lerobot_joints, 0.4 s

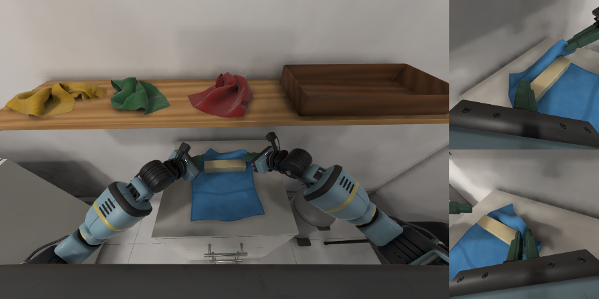R joints 57 34 -46 104 -137 46 4, 577 -96 834, 59 57 -57, 69 -73 -1, 8. L joints 47 30 -40 112 24 -48 -7, 560 90 845, 71 -50 -50, -69 -65 -34, 0. Torso joints 418. Base. Head 0 49. Camera 186 0 1323, 66 0 -75, 0 -100 0
{"right_j1.pos": 56.9, "right_j2.pos": 34.1, "right_j3.pos": -46.0, "right_j4.pos": 103.8, "right_j5.pos": -136.9, "right_j6.pos": 45.8, "right_j7.pos": 4.2, "right_grip.pos": 7, "left_j1.pos": 47.3, "left_j2.pos": 29.6, "left_j3.pos": -39.6, "left_j4.pos": 111.7, "left_j5.pos": 24.3, "left_j6.pos": -48.3, "left_j7.pos": -7.5, "left_grip.pos": 0, "t1.pos": 418.1, "forward.pos": 0.0, "left.pos": 0.0, "turn_left.pos": 0.0, "pan.pos": 0.1, "tilt.pos": 48.8}

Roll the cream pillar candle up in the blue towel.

{"right_j1.pos": 56.9, "right_j2.pos": 34.1, "right_j3.pos": -46.0, "right_j4.pos": 103.8, "right_j5.pos": -136.9, "right_j6.pos": 45.8, "right_j7.pos": 4.2, "right_grip.pos": 7, "left_j1.pos": 49.7, "left_j2.pos": 23.4, "left_j3.pos": -37.1, "left_j4.pos": 106.8, "left_j5.pos": 23.3, "left_j6.pos": -55.3, "left_j7.pos": -0.6, "left_grip.pos": 40, "t1.pos": 418.1, "forward.pos": 0.0, "left.pos": 0.0, "turn_left.pos": 0.0, "pan.pos": 0.1, "tilt.pos": 48.7}
